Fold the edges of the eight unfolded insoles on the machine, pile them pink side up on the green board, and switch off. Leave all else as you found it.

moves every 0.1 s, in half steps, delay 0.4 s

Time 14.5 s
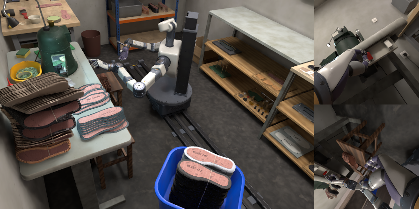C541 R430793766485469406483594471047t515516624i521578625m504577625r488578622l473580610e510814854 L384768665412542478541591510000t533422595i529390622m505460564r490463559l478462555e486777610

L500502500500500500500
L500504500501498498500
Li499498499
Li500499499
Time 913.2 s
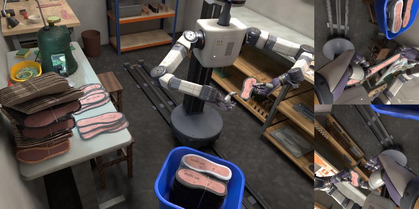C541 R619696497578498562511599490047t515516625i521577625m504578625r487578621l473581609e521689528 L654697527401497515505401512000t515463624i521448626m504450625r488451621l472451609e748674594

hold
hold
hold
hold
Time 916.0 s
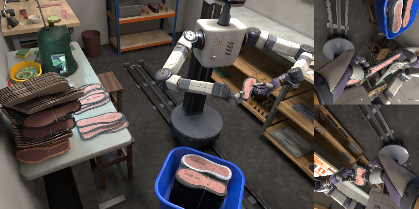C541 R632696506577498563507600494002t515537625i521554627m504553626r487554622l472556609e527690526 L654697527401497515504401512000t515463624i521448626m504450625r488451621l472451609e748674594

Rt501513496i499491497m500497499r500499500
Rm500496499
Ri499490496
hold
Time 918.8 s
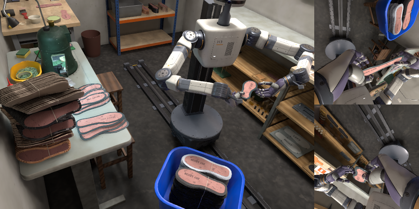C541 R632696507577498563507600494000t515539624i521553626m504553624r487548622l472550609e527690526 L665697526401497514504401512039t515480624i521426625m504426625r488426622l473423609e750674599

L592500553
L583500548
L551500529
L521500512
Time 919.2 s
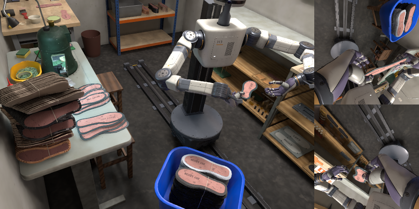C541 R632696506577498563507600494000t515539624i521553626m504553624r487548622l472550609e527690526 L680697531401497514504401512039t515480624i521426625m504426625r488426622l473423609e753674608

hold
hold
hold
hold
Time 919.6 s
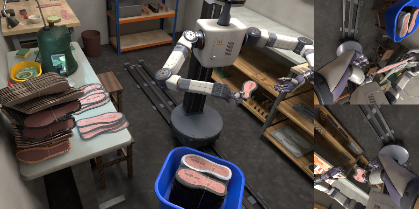C541 R632695507577498563507600494000t515539624i521553626m504553624r487548622l472550609e527690526 L696697540401497514504401512039t515480624i521426625m504426625r488426622l473423609e755672620

hold
hold
hold
hold
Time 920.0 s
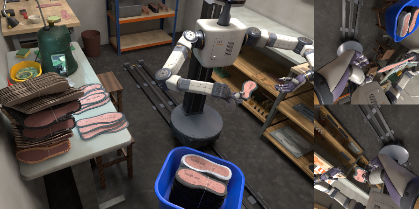C541 R632696507577498563507600494000t515539624i521553626m504553624r487548622l472550609e527690526 L696697540401497514504401512039t515480624i521426625m504426625r488426622l473423609e755672620

hold
hold
hold
R491498495502524501500
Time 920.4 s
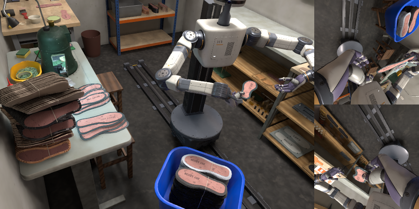C541 R632696507577498563507600494000t515539624i521553626m504553624r487548622l472550609e527690526 L696697540401497514504401512039t515480624i521426625m504426625r488426622l473423609e755672619

R480494491504546501500t503521492i499487495m501494497
R469492487504556501500t504529487i499483492m501492496
R464492483506558502500t504529486i498483492m501491496
R461494478506558502500i498482492
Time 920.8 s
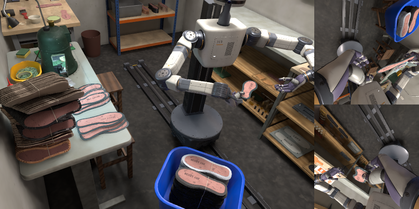C541 R632696507577498563507600494000t515539624i521553626m504553624r487548622l472550609e527690526 L696697540401497514504401512039t515480624i521426625m504426625r488426622l473423609e755672619

R454496475506558502500i496483492e430468548
R446496473504558499500t504530486m500489494 Le501492498
R438494470504558499500
R433496468504558499500
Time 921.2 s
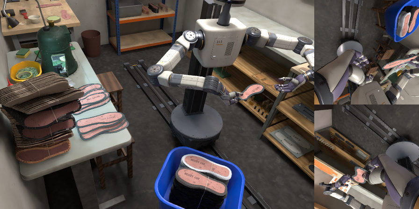C541 R627694502596498528504600495000t516539624i526551625m505554625r487548622l472550609e510687535 L696697540401497514504401512039t515480624i521426625m504426625r488426622l473423609e755672619

R426498468506558500500
R420500468507558498500
R416498469505558498500
R411498471503558497500
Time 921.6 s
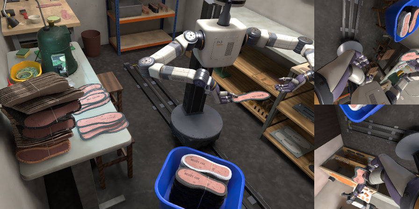C541 R616693495599498488502600497000t514540624i520553625m504553625r487548622l472550609e498680546 L696697540401497514504401512039t515480624i521426625m504426625r488426622l473423609e755671619

R405498473503558497500
R397502475506558496500
R395502478504558495500
R392502481504558495500
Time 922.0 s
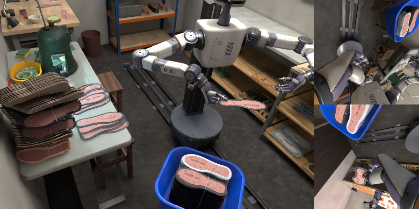C541 R601693488589498455502600500000t514540624i520553625m504553625r487548622l472550609e491676554 L696697540401497514504401512039t515480624i521426625m504426625r488426622l473423609e755671619

R388502486504558495500
R387504490504558495500
R385504496502558494500
R385504502500560494500
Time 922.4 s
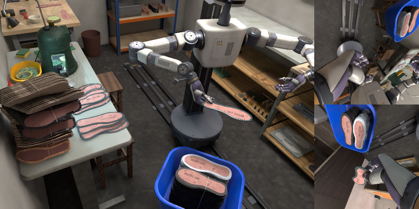C541 R581693482565498424505600501000t514540624i520553625m504553625r487548622l472550609e484670565 L696697540401497514504401512039t515480624i521426625m504426625r488426622l473423609e755671619

R381506507499560496500
R383506512499560496500t506528487
R384508517500560494500
R388508523500558494500e496488528
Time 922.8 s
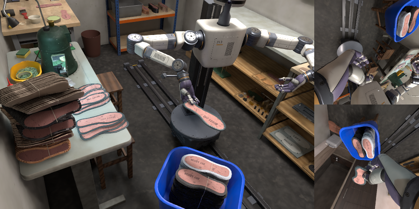C541 R554694479525498403509600500000t514540624i520553625m504553625r487548622l472550609e480662578 L696697540401497514504401512039t515480624i521426625m504426625r488426622l473423609e755671619

R390508530499558496500
R395508535498560495500
R400510539498560495500
R406512544498558495500
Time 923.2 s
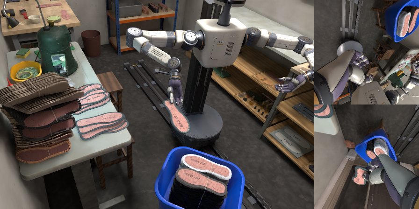C541 R529695481485498401512599496000t515540624i520553625m504553625r487548622l472550609e479657585 L696697540401497514504401512039t515480624i521426625m504426625r488426622l473423609e755671619

R410512547497558497500
R416512553497560497500
R423512556497560497500
R433514557497558497500
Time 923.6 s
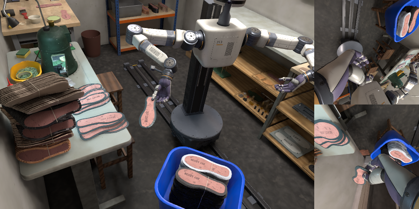C541 R509697488451498413512599490000t515540624i520553625m504553625r487548622l472550609e478656588 L696697540401497514504401512039t515480624i521426625m504426625r488426622l473423609e755671619

R439514559496558499500
R447516560494558498500
R452516558494554498500
R449520548489546494500
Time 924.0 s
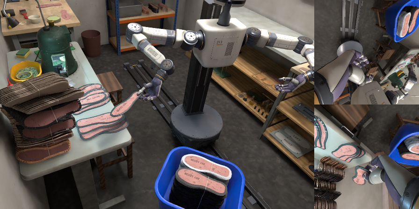C541 R489699501418498443509598483000t515540624i520553625m504553624r487548622l472550609e478655590 L696697540401497514504401512039t515480624i521426625m504426625r488426622l473423609e755671619

R439520534484534490500
R425524516479518488500e500480542 L500500500
R414526504476506485500e499480557
R410528498472500484500
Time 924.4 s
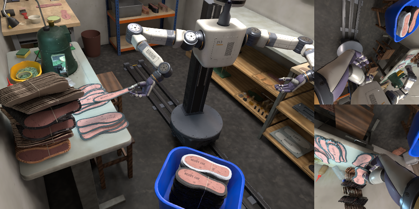C541 R479702512404498474504597478000t515540624i520553625m504553624r487548622l472550609e478655589 L696697540401497514504401512039t515480624i521426625m504426625r488426622l473423609e755671619

R408528498470498483500
R408528496470498483500
R408526496472498484500
R410526496472498484500
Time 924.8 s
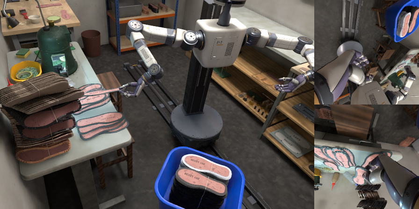C541 R462708517401504490508592462000t515540624i520553625m504553624r487548622l472550609e478651599 L696697540401497514505401512039t515480624i521426625m504426625r488426622l473423609e755671619

R414526498471498486500
R446518498480498491500
R477508498
hold
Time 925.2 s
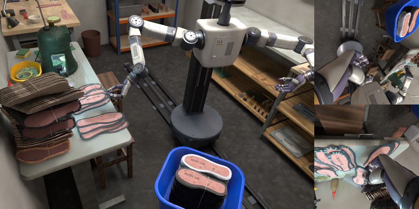C541 R444714517402513488517582445000t515540624i520553625m504553624r487548622l472550609e479649606 L696697540401497514504401512039t515480624i521426625m504426625r488426622l473423609e755671619

hold
hold
hold
Rt506527487m501489494
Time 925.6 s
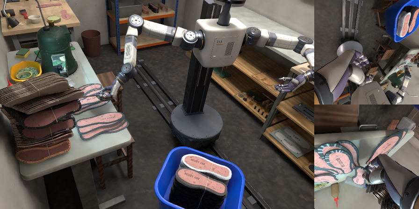C541 R434717516402517486522574436000t515540624i520553625m504553624r487548622l472550609e479650608 L696697540401497514504401512039t515480624i521426625m504426625r488426622l473423609e755671619

hold
hold
hold
hold
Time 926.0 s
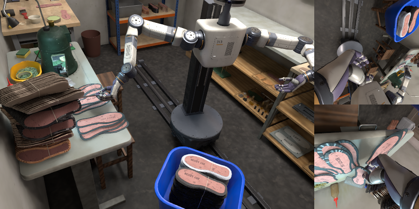C541 R434717516402517486522574436000t515540624i520553625m504553624r487548622l472550609e479650608 L696697540401497514504401512039t515480624i521426625m504426625r488426622l473423609e755671619

hold
hold
hold
hold
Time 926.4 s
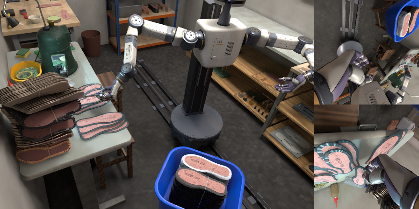C541 R434717516402517486522574436000t515540624i520553625m504553624r487548622l472550609e479650608 L696697540401497514504401512039t515480624i521426625m504426625r488426622l473423609e755671619

hold
hold
hold
hold
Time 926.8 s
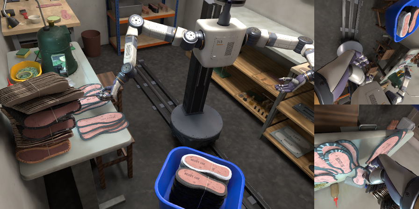C541 R434717516402517486522574436000t515540624i520553625m504553624r487548622l472550609e479650608 L696697540401497514504401512039t515480624i521426625m504426625r488426622l473423609e755671619

hold
hold
hold
hold
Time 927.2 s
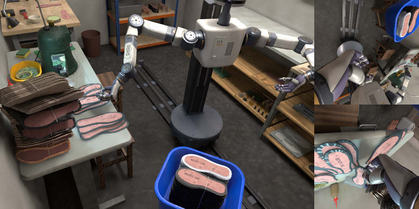C541 R434717516402517486522574436000t515540624i520553625m504553624r487548622l472550609e479650608 L696697540401497515504401512039t515480624i521426625m504426625r488426622l473423609e755671619

hold
hold
hold
hold
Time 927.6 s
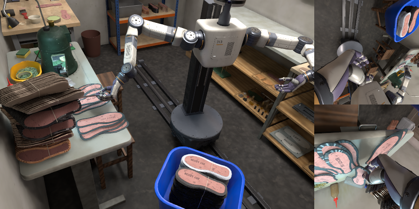C541 R434717516402517486522574436000t515540624i520553625m504553624r487548622l472550609e479650608 L696697540401497514504401512039t515480624i521426625m504426625r488426622l473423609e755671619

hold
hold
hold
hold
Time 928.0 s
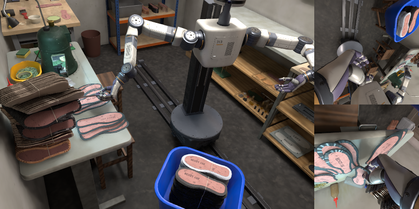C541 R434717516402517486522574436000t515540624i520553625m504553624r487548622l472550609e479650608 L696697540401497514504401512039t515480624i521426625m504426625r488426622l473423609e755671619

hold
hold
hold
R498500499503498499500
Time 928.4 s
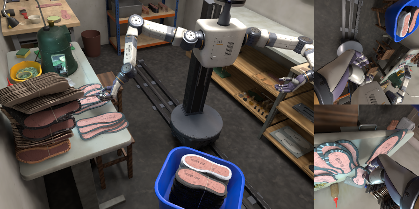C541 R434717516402517486522574436000t515540624i520553625m504553624r487548622l472550609e479650608 L696697540401497514504401512039t515480624i521426625m504426625r488426622l473423609e755671619

R484506499508494494500
R465512498514488490500
R455516497517484489500t505527488
R455514495515484488500
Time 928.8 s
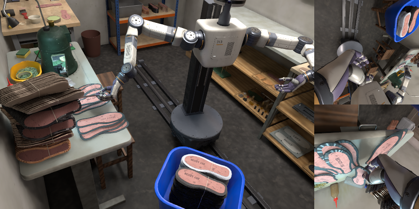C541 R434717516402517486522574436000t515540624i520553625m504553624r487548622l472550609e479650608 L696697540401497514504401512039t515480624i521426625m504426625r488426622l473423609e755671619

R461510491512488489500
R462508489507492492500
R463510485503496497500
R464508483
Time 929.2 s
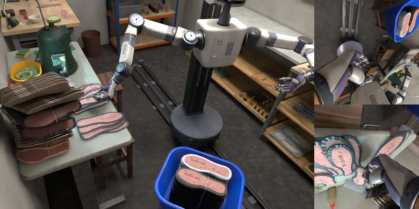C541 R428720515405525480532578446000t515540624i520553625m504553624r487548622l472550609e479647605 L696697540401497514504401512039t515480624i521426625m504426625r488426622l473423609e755671619

R468508482
R470506483
R472506484
R474504483
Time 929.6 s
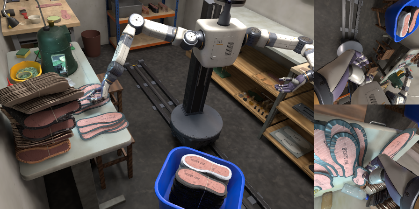C541 R421721513407530477538578451000t515540624i520553625m504552624r487548622l472550609e479646601 L696697540401497515504401512039t515480624i521426625m504426625r488426622l473423609e755671619

R476504483
R476502483499502502500
R476502485
R476502485
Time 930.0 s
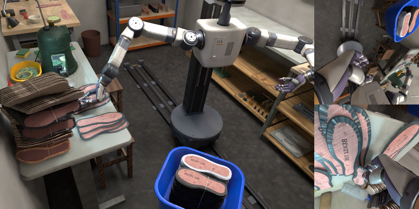C541 R414723509407530477538579451000t515540624i520553625m504552624r487548622l472550609e479650595 L696697540401497514504401512039t515480624i521426625m504426625r488426622l473423609e755671619

R476502485
R476504483499500502500
R476504483
R479504482499502502500
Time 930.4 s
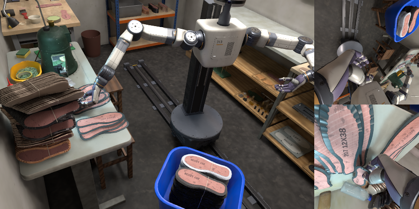C541 R410724506407529477537579450000t515540624i520553625m504552624r487548622l472550609e479652592 L696697540401497515504401512039t515480624i521426625m504426625r488426622l473423609e755671619

R478504484
R479506482499502502500
R476504483499502504500
R479504482
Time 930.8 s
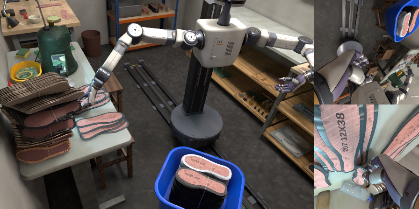C541 R405724503407528477536579450000t515540624i520553625m504552624r487548622l472550609e479656587 L696697540401497514504401512039t515480624i521426625m504426625r488426622l473423609e755671619

R480504485
R482504485497502501500
R479504486
R480504485499502504500
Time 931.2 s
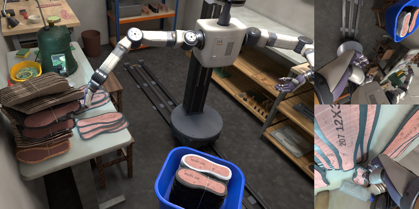C541 R400725499406527479534579449000t515540624i520553625m504552624r487548622l472550609e479661581 L696697540401497515504401512039t515480624i521426625m504426625r488426622l473423609e755671619

R480504485
R484504486
R488502492
hold
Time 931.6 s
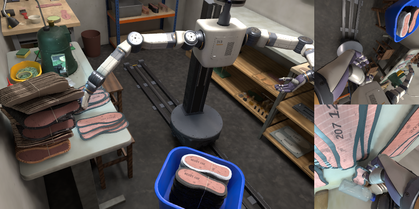C541 R396726497406526480533579448000t515540624i520553625m504552624r487548622l472550609e480666576 L696697540401497514504401512039t515480624i521426625m504426625r488426622l473423609e755671619

Rt504527488m501489494
hold
hold
hold
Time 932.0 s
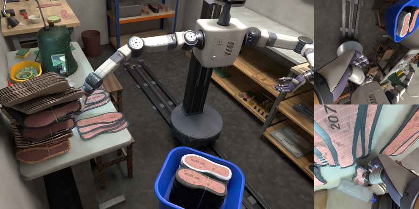C541 R393727494405525480532579448000t515540624i520553625m504552624r487548622l472550609e482669572 L696697540401497515504401512039t515480624i521426625m504426625r488426622l473423609e755671619

hold
R499500502
hold
R499500502
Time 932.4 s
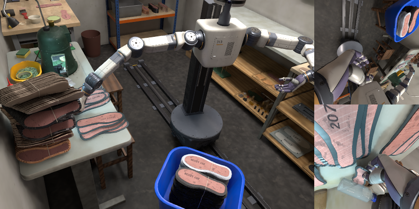C541 R393727494405525480532579448000t515540624i520553625m504552624r487548622l472550609e482669572 L696697540401497514504401512039t515480624i521426625m504426625r488426622l473423609e755671619

hold
hold
hold
hold
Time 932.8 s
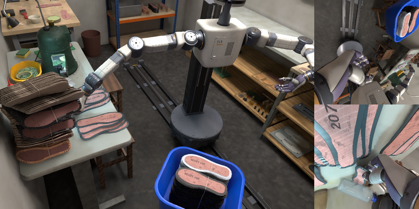C541 R393727494405525480532579448000t515540624i520553625m504552624r487548622l472550609e482668572 L696697540401497514504401512039t515480624i521426625m504426625r488426622l473423609e755671619

hold
hold
hold
hold
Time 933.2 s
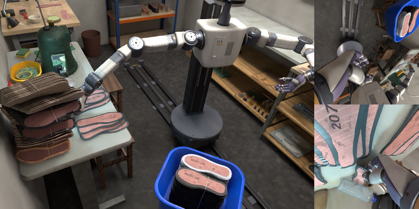C541 R393727495405525480532579448000t515540624i520553625m504552624r487548622l472550609e482668572 L696697540401497514504401512039t515480624i521426625m504426625r488426622l473423609e755671619

hold
hold
hold
hold
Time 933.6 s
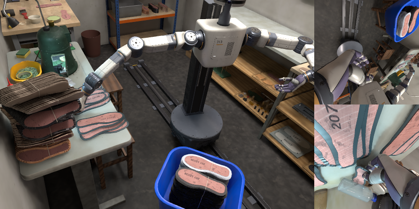C541 R393727495405525480532579448000t515540624i520553625m504552624r487548622l472550609e482668572 L696697540401497514504401512039t515480624i521426625m504426625r488426622l473423609e755671619

R500498500498502499500
R499498502491504497500
R499496502482504496500
R497494503479504495500
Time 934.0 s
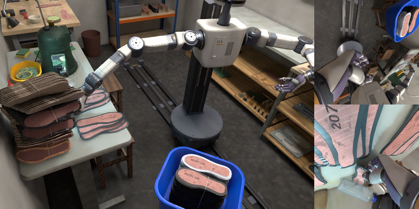C541 R393727495405525480532579448000t515540624i520553625m504552624r487548622l472550609e482668572 L696697540401497514504401512039t515480624i521426625m504426625r488426622l473423609e755671619

R497494503479504493500
R497494503479504493500
R499494502477504492500
R499492502477506492500
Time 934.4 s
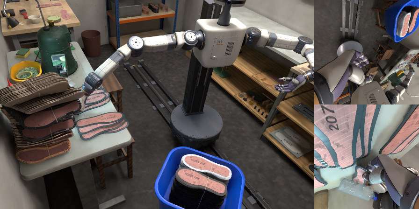C541 R393726495405525480532574441000t515540624i520553625m504552624r487548622l472550609e481667574 L696697540401497514504401512039t515480624i521426625m504426625r488426622l473423609e755671619

R499490504477506492500
R499492504479506495500
R496492505479506495500
R496490505479504493500
